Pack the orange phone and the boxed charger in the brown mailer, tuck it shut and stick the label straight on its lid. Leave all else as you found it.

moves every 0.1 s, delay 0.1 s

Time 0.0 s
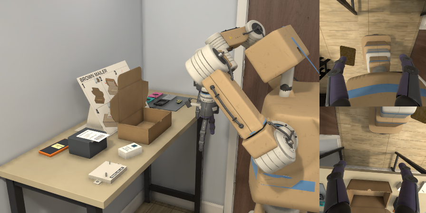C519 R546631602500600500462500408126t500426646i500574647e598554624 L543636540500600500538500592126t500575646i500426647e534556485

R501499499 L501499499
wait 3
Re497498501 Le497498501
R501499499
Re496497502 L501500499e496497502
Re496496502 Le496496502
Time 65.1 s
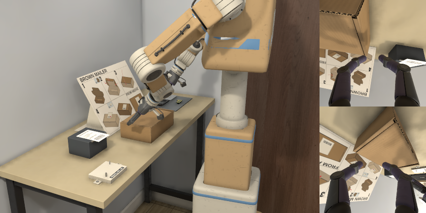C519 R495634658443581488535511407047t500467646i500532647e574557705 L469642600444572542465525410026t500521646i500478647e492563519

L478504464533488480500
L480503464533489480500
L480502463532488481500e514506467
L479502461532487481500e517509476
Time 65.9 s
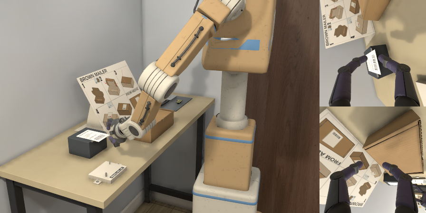C519 R491633662448585492543517411048t500467646i500532647e569554704 L448644569455538581533591475025t500522646i500479647e504571491

hold
hold
hold
hold
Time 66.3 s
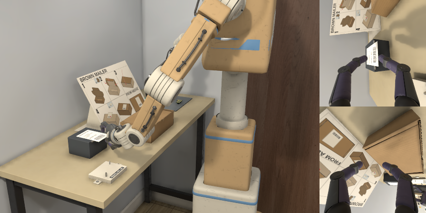C519 R491633662448585492543517411048t500467646i500532647e568554704 L447644567455535582537591482025t500522646i500479647e505572491

hold
L501498500
L501498501
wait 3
L499504503
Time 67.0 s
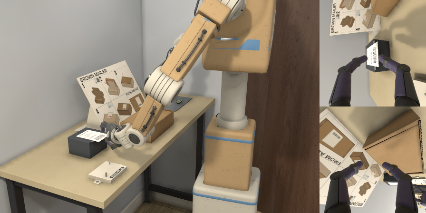C519 R491633662448585492543517411048t500467646i500532647e569554704 L447644568455535582536591482025t500522646i500479647e505572491

L497510506
L497510509
L496506510
L495504511
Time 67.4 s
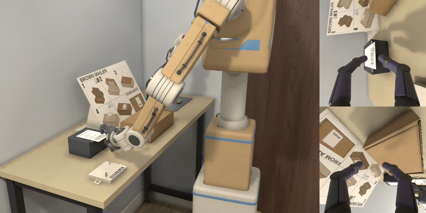C519 R491633662448585492542517411048t500467646i500532647e568554704 L446647570455534582536591482025t500522646i500479647e506575498

L495504510
hold
hold
L501498499
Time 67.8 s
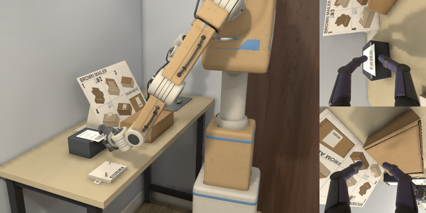C519 R491633662448585492543517411048t500467646i500532647e568554704 L443650574455535582536591482025t500522646i500479647e507577506

hold
L501498500
hold
Lt500495500i500505500
hold
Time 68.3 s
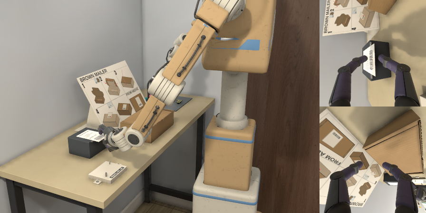C519 R491633662448585492543517411048t500467646i500532647e569554704 L443650574455535582536591482025t500522646i500479647e507577506

Lt500494500i500505500
Lt500495500i500505500
Lt500495500i500505500
Lt500495500i500505500
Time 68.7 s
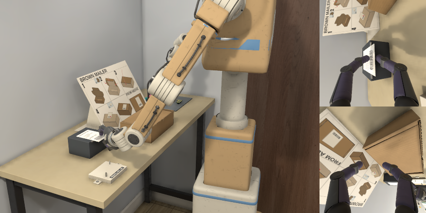C519 R491633662448585492543517411048t500467646i500532647e569554704 L443650574455535582536591482012t500515646i500485647e507577506

Lt500495500i500505500
Lt500495500i500505500
Lt500495500i500505500
Lt500495500i500505500
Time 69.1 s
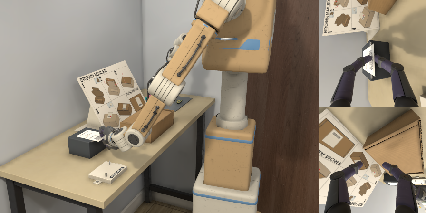C519 R491633662448585492543517411048t500467646i500532647e569554704 L443650574455535582536591482001t500509646i500491647e507577506

Lt500494497i500509496
Lt500483490i500525485
Lt500474482i500538472
Lt500473481i500540469
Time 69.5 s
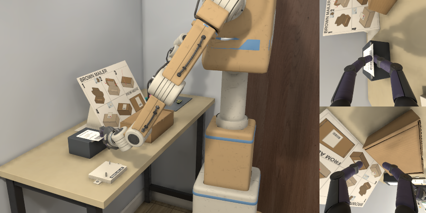C519 R491633662448585492542517411048t500467646i500532647e569554704 L443649574455534582536591482000t500506646i500492646e507577506

Lt500473482i500540470
L502497498t500474483i500539471
L503493497
L505488496
